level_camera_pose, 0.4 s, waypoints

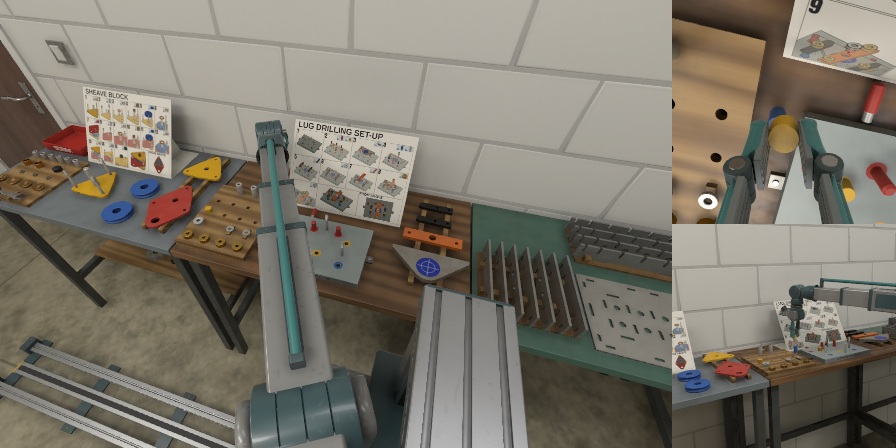R -184 677 815, 0 99 12, 100 0 -3, 22. Base. Camera 786, 0 72 70, 100 0 0
R454669454500599512600500497022 B500500500

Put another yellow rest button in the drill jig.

R482667424500599512600500497012
